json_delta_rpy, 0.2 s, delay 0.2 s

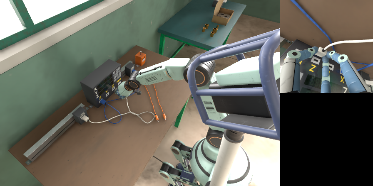R 593 24 39, 55 -1 -84, 1 100 -1, 12, tips 0 -32 145, 2 1 145, -7 1 148. Base. Camera 92 557 885, 35 -55 -76, -84 -55 1

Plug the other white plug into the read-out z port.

{"arm": {"position": {"x": 7.3, "y": 1.1, "z": 0.9}, "grip": 0.23}}
